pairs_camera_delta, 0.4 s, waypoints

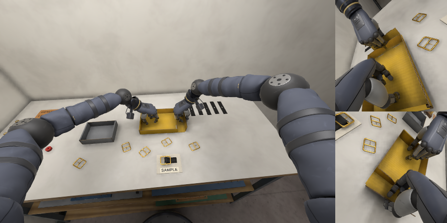R 87 50 736, 23 67 71, -97 20 13, 2, tips 15 32 124, 17 54 124, 6 44 67, -10 41 59, -22 41 53. L -93 59 730, 0 69 72, -97 19 -18, 19, tips 15 -23 124, 15 -70 125, 6 -44 74, -10 -40 66, -21 -39 60. Base. Head 0 46. Camera 581, 0 -70 -72

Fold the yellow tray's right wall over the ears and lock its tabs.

R: position x=-15 y=-1 z=+5 rotation rx=+0.6 ry=+7.6 rz=-7.4 grip=+1 thumb thumb_x=-1 thumb_y=+0 thumb_z=+0 index index_x=+0 index_y=+2 index_z=+1 middle middle_x=+0 middle_y=+0 middle_z=+5 ring ring_x=+0 ring_y=-1 ring_z=+4 little little_x=+1 little_y=-1 little_z=+3 | L: position x=-2 y=+18 z=+17 rotation rx=-0.8 ry=-0.2 rz=+0.5 grip=-1 thumb thumb_x=-1 thumb_y=-4 thumb_z=+0 index index_x=-2 index_y=-8 index_z=+1 middle middle_x=+0 middle_y=+1 middle_z=-1 ring ring_x=+0 ring_y=+0 ring_z=+0 little little_x=+0 little_y=+0 little_z=+0
